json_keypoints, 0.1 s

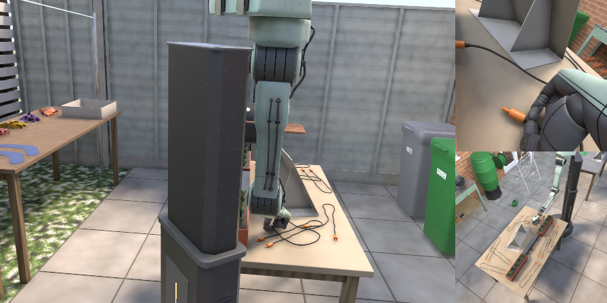R 458 390 0, -3 24 -97, 99 12 0, 0, tips 22 42 129, 25 62 130, 8 52 80, -13 50 71. Base. Camera -527 -732 803, 52 80 -30, 84 -53 5
{"arm": {"points": [461.6, 361.0, 116.3, 448.3, 388.5, -0.2, 468.1, 391.0, -0.2], "thumb": [22.2, 42.2, 128.7], "index": [25.2, 62.1, 130.2], "middle": [8.2, 52.5, 80.0], "ring": [-13.3, 49.5, 70.8]}, "base": [0.0, 0.0, 0.000]}

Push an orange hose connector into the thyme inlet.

{"arm": {"points": [461.5, 346.7, 115.4, 446.4, 371.8, -1.4, 466.1, 375.6, -1.4], "thumb": [22.3, 44.9, 127.5], "index": [25.2, 59.5, 128.9], "middle": [8.2, 53.0, 79.9], "ring": [-13.3, 50.4, 70.3]}}
